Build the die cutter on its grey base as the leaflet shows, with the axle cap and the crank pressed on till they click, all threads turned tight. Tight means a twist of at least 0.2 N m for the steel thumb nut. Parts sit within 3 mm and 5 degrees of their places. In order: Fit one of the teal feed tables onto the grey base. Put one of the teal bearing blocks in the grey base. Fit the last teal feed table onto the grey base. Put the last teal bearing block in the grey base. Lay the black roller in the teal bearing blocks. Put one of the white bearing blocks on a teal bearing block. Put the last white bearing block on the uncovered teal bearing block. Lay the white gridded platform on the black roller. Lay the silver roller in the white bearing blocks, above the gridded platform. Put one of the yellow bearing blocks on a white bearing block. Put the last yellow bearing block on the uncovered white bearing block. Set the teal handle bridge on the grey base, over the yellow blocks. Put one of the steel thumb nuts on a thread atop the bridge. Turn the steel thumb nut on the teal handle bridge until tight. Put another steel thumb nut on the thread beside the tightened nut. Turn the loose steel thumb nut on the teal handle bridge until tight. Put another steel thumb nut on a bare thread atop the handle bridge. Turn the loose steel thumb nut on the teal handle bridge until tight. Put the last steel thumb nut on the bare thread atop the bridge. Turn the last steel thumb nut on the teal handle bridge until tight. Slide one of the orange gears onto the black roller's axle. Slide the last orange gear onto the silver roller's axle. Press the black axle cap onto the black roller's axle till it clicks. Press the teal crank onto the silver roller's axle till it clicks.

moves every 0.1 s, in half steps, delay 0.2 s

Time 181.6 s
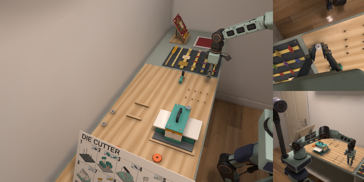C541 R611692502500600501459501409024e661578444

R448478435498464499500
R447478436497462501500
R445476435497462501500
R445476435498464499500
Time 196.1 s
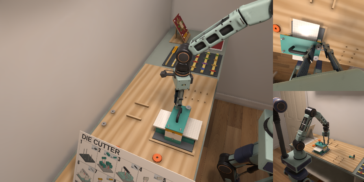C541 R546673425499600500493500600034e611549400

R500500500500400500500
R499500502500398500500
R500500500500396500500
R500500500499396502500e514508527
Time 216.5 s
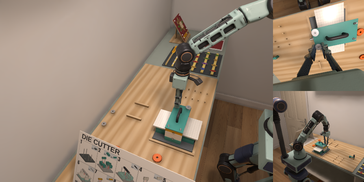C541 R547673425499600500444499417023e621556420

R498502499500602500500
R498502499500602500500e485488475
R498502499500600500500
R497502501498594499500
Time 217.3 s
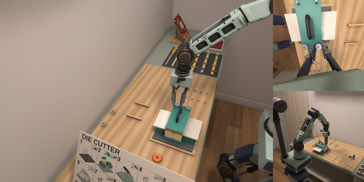C541 R546673425499600500403499523023e616551409

R500502500500540500500
R500502500500582500500
R500502500501590498500e490496482
R500502500499584497500
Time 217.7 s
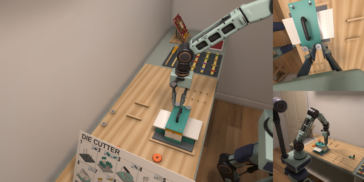C541 R546673425499600500414499551023e615550406

R500502500498578499500
R500502500500570500500
R500502500500544500500
hold
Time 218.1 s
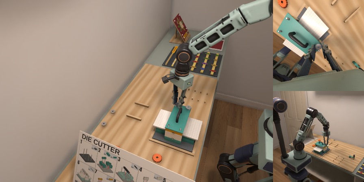C541 R546673425499600500455500589025e613549403

R500502500500504500500
hold
hold
R500502500500502500510
R500502500500502500509
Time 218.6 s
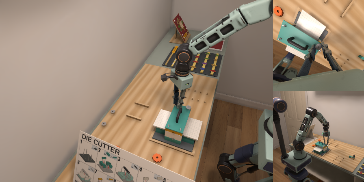C541 R546673425499600500461500592025e613549402

hold
hold
R500494500
R500470500500498500500
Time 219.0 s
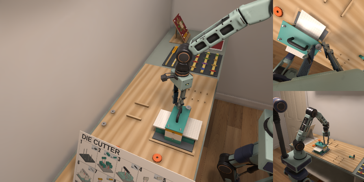C541 R546673425499600500462500592034e613549402

R498446499500494500500
R490442501502482504500
R478454506504470505500
R464478509504466505500
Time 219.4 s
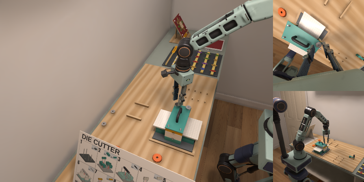C541 R545664425498600500456499590034e616547399

R453500509504464505510
R448512509504464505500e477522531
R450516510504464505500
R452518511506464506500
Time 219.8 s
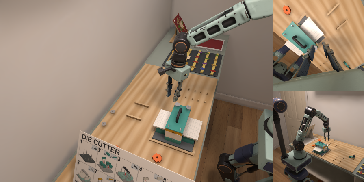C541 R536662427494600503434494574040e613549402

R451520508506464506500
R451520508506464506500
R452520511507466504500
R450518510509464505500
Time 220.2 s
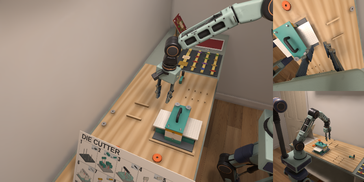C541 R526666429490599504416489553044e607554408

R451518508509464505500
R453518509509466505500
R451520508509466505500
R451520508509464505500
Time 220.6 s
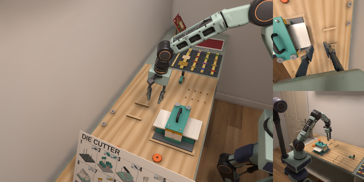C541 R515670431486599507405484528044e601560412

R450518510509464505500e477532524
R452518511510466503500
R452520511510466503500
R450520510511464504500
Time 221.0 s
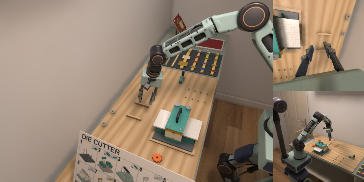C541 R504675433481598509402481501044e595567416

R450518510511464504500
R451518508511466504500
R451518508512466503500
R451518508512466503500
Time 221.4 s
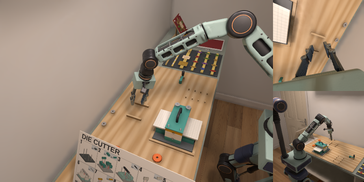C541 R493679436477597511406480473044e589575418

R452518511512466503500
R452520511512466503500
R450520510512466503500
R451518508513466501500e476544505
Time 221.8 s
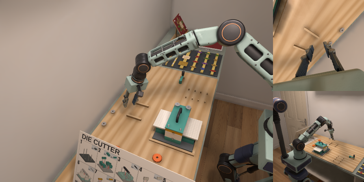C541 R483683438473595514416483448044e583583419

R453518509515466502500
R452520511515466502500
R450518510515468502500
R448518509515468502500
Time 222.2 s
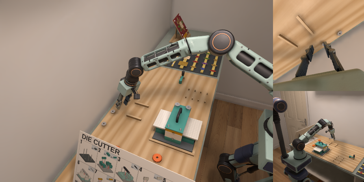C541 R472687440469594516433490427044e577594419

R451518508515468502500
R458516508513470501500
R465512507511476502500
R481508505506488501500
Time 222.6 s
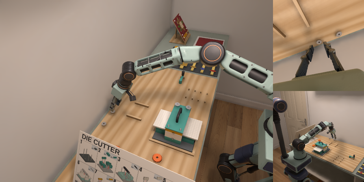C541 R462691442465592517452498412044e570604417

hold
R500498500502500501500
hold
R500504500
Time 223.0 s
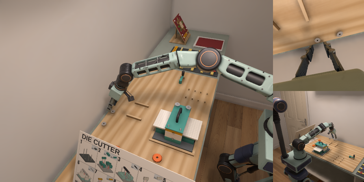C541 R459692442463591518457501410044e569607416

R500518500
R500532500
R500538500
R500532500
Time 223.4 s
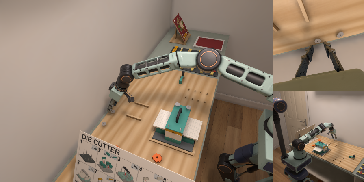C541 R459696442463591518457501410044e569609416

R500520500
R500510500
hold
R500500500
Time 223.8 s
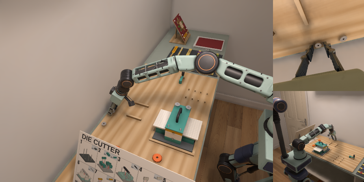C541 R459701442463591518457501410044e568611416

R499500502500500500460
R500500500500500500460
R500500500500500500460
R500498500500500500465
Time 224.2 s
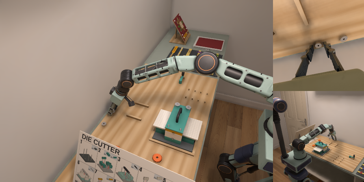C541 R459701442463591518457501410035e568611416

R500500500
hold
hold
hold
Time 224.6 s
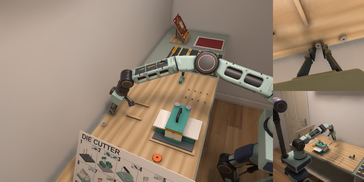C541 R459701442463591518457501410023e568611416

R510476494499490497500
R524452484500478493500
R541440473500470493500e539442532
R556444464501464491500e549434538
R564444459499462490500
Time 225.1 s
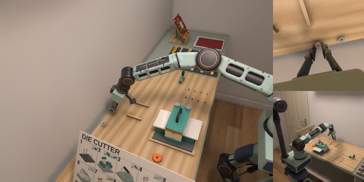C541 R463694440464592515467502406023e573603420

R568444456499462490500
R569448455498462492500
R569450455497462494500
R568450456497462494500
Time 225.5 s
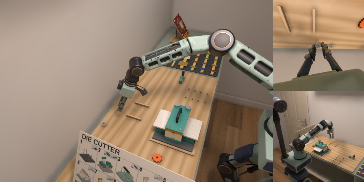C541 R477682431467594506495504400023e585588426

R568450456497462494500e554468523
R569452455496462495500
R571458454496462495500
R574464453495460497500
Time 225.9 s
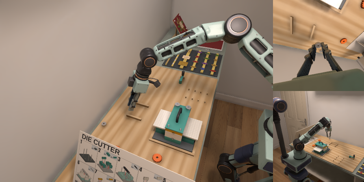C541 R491671421470595495523503403023e598579430

R576472450496460500500
R579480449496462500500e558488523
R579488449496462500500
R579494449493460500500
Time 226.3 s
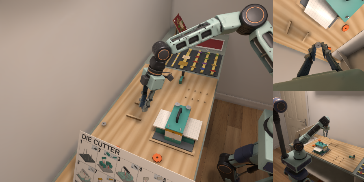C541 R508664411473595485550501414023e611573434

R580498447492462502500
R580500447494462503500
R582500448494462506500e554514527
R579500449492462505500
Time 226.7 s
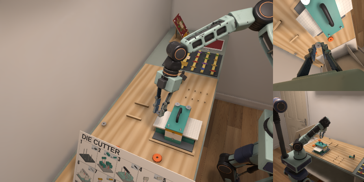C541 R525663399477594475573499431023e624572438

R574502453492464505500
R554514464495474504500
R531524479496484502500
R512524491
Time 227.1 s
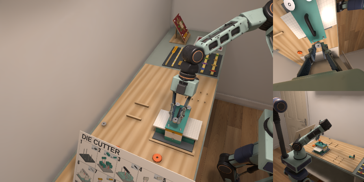C541 R541663389481592466588501453023e634575443

R504518498
hold
R500502500
hold
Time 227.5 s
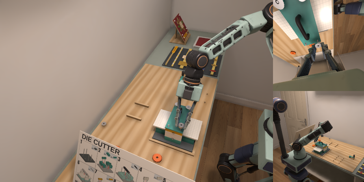C541 R544668387482591464590501457023e634577444

hold
R500504500
R500506500
R500508500
R500508500
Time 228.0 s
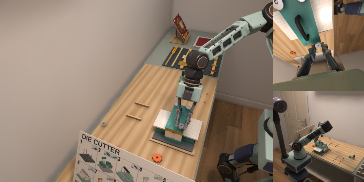C541 R544669387482591464590501457023e633577444

R500510500
R500510500
R500512500
R500512500
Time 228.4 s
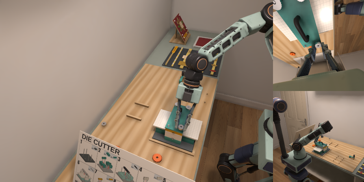C541 R544671387482591464590501457023e633578444

hold
hold
R499502502500500500511
hold
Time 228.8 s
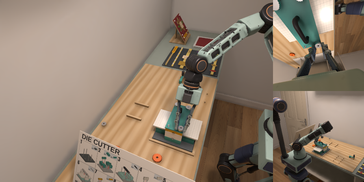C541 R544672387482591463590500457023e632579445

hold
hold
R500500500503500499500
R500500500509500496500
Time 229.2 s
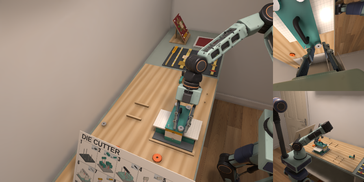C541 R544672387482591463590500457035e632579445

R501502498517500491500
R499502497523500488500e456460460
R498504499529500487500
R498504499529500487500
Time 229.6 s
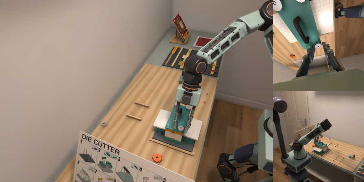C541 R544673386487596474590500457035e626572439

R499500497529500487500
R500500500528500488500
R500500500522500490500
R500500500512500495500
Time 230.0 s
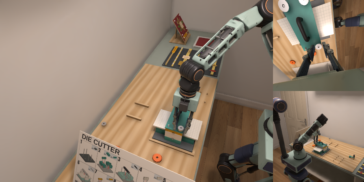C541 R544673386497600495590500457035e615564427

hold
hold
R500500500500500500466
hold
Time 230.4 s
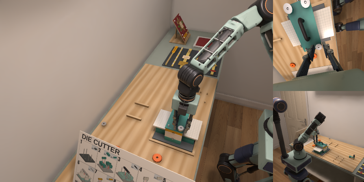C541 R544673386499600500590501457035e612563424

hold
hold
hold
hold
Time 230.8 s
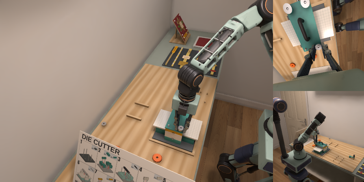C541 R544673386499600500590501457023e612563424

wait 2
R500500500500542500500
R500502500500586500500e499474467
R500502500500602500500
R500502500500604500500
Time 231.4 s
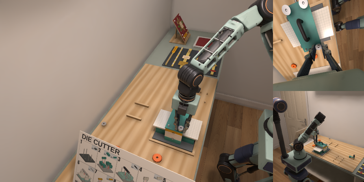C541 R544673386499600500579501439023e612560420

R500502500500606500500e499472455
R500502500500604500500
R500502500500602500500
R500502500500604500500
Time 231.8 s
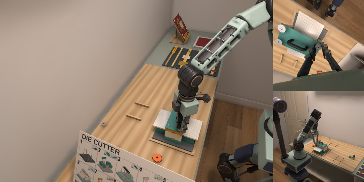C541 R544673386500600500512500401023e612553410

R500502500500604500500e498484464
R498502499500604500500
R500502500500602500500
R500502500500602500500
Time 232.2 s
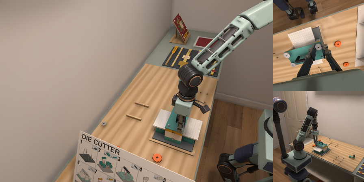C541 R544673386500600500438500421023e611549402

R500502500500604500500e498492471
R498504499500604500500
R498504499500604500500
R498504499500604500500
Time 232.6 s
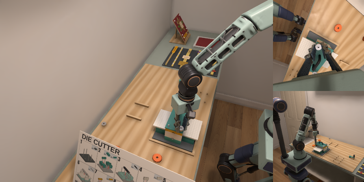C541 R544673386500600500401500487023e611547395

R500504500500604500500
R498504499500596500500e497496482
R498504499500560500500
R498504499500520500500
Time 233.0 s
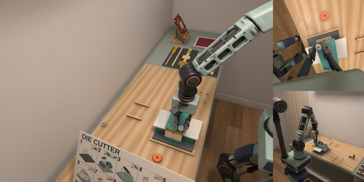C541 R544673386500600500421500561023e610546389

hold
hold
R498504499500500500511
hold
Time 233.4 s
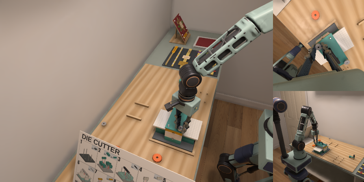C541 R544673386500600500433500574023e610546388

R500502500500498500500
hold
R500500500500492500500
R500500500500456500500
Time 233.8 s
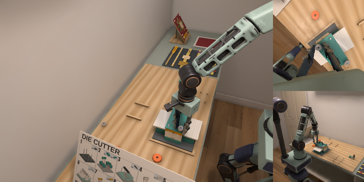C541 R543673386500600500433500574034e610546388

R500500500500416500500
R502500501500398500500e503506527
R500500500500396500500
R500500500500396500500
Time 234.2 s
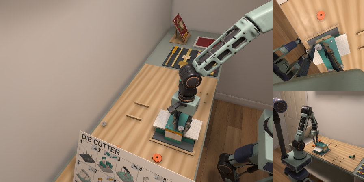C541 R544673386500600500408500540034e610547392

R500500500500396500500e502510532
R500500500500398500500
R500500500500396500500
R500500500500396500500e501514538
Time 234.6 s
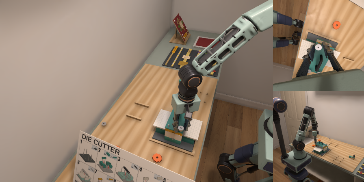C541 R544673386500600500407500463034e611548398

R500500500500396500500
R500500500500398500500
R500500500500396500500e502520543
R500500500500396500500
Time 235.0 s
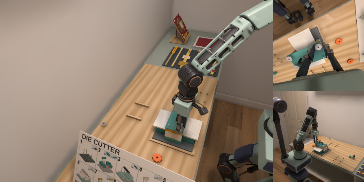C541 R543673386499600500460500408034e612551406

R499500502500398500500
R500500500500396500500e499530548
R500500500501398498500
R500500500500396500500
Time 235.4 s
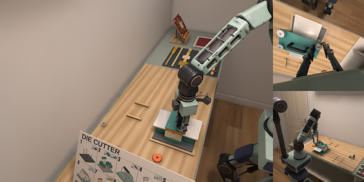C541 R543673386499600500537500407034e612557416

R500500500500396500500e500538547
R500500500500396500500
R500500500500396500500
R500500500500398500500e494540541
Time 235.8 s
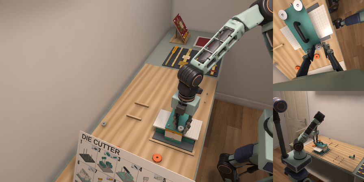C541 R544673386499600500592501461034e612565426

R500500500500398500500
R500500500500396500500
R500500500502396501500e495544532
R500500500502398501500
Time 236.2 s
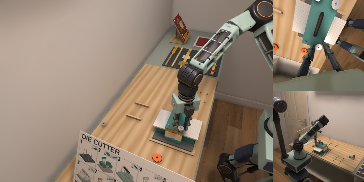C541 R543673386500600500593500537034e611573434

R500500500500396500500
R500500500501396498500e492544525
R500500500501404498500
R500500500500440500500
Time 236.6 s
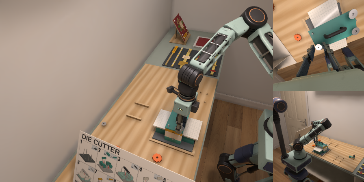C541 R543673386499600500540500592034e610583440

R500500500500478500500
hold
R500500500500500500466
R500500500
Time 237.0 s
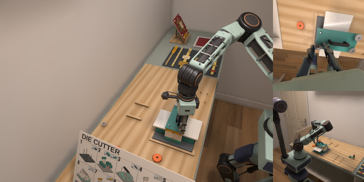C541 R543673386500600500504500600034e609586442

hold
hold
hold
hold
